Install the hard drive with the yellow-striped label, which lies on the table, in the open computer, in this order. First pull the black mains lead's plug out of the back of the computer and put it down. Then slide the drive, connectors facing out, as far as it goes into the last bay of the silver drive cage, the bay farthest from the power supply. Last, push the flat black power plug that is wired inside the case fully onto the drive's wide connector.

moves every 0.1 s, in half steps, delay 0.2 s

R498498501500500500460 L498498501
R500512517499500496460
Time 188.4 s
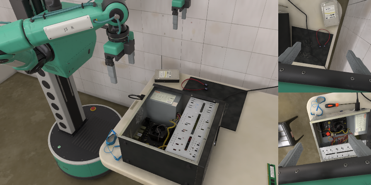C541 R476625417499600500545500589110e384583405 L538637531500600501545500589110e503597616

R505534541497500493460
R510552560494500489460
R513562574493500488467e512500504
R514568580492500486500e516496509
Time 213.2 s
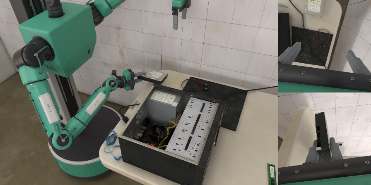C541 R491710527585517551511402516025e388725429 L538637531500600501545500589110e503597616

R514424465470504516500e592394461
R514424465470504516500e585394470
R514422465467502515500e579390478
R514422465468502517500e572390486
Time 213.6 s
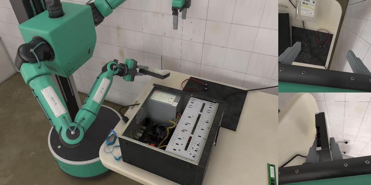C541 R494696519581541541525411538025e410703417 L538637531500600501545500589110e503597616

R514422463468504517500e563390491
R513420461468504517500e556388496
R515422460470504516500e546396502
R513424455470504516500e536398504
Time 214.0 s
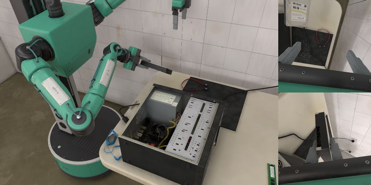C541 R497681511575561527538428558025e426679413 L538637531500600501545500589110e503597616

R510424447468502517500
R503430430468502517500
R499438413470504516500
R491456397473504513500
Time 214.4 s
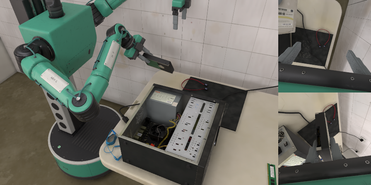C541 R500666501565575509548450572025e434657413 L538637531499600501545500589110e503597616

R486472390478502510500e452462452
R482486385482502509500
R478494386485502506500
R474500386487502505500
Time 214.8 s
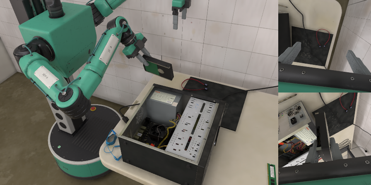C541 R498659479557582494554469578025e428645406 L538637531499600501545500589110e503597616

R474502388487502505500
R474502388487502505500
R475502390487502505500e427498461
R475502390488502507500e430496467
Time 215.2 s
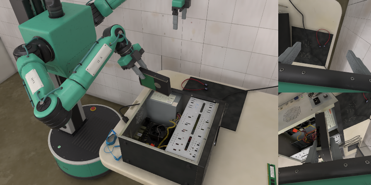C541 R494660455552584485556480580025e413644395 L538637531500600501545500589110e503597616

R475500390488502507500e431498471
R475500390487502505500e432500474
R475500390487502505500e436500477
R477500400489502504500e444500483
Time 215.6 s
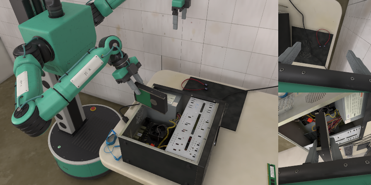C541 R489661431547585477558490581025e398644388 L538637531500600501545500589110e503597616

R479502412489502504500e453502488
R485516439e465508492
R491532465494500500500
R495542487
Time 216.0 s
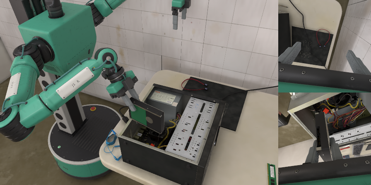C541 R485663410543585470559498581025e385644384 L538637531500600501545499589110e503597616

R497540499
R499524503
hold
hold
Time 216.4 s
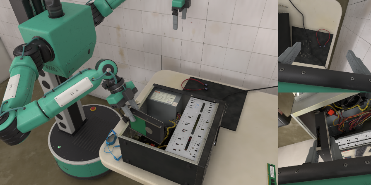C541 R484672407543585469558500581025e380648383 L538637531500600501545499589110e503597616

hold
hold
hold
R499494503
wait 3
R499522503
R501552502
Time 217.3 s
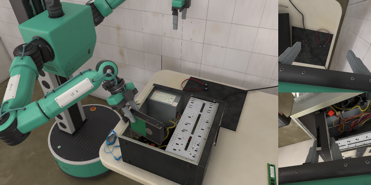C541 R484672407543585469559500581025e380648383 L538637531500600501545499589110e503597616

R502572499497500499500
R504572499
R503564501e499524503
R501550502e501512502
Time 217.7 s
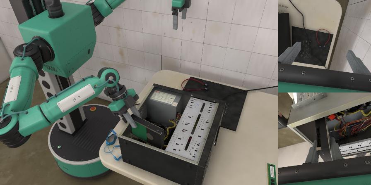C541 R485682407543585469559500581025e379653383 L538637531500600501545500589110e503597616

R502536499e501512502
R504528499
R511518496
R516510492
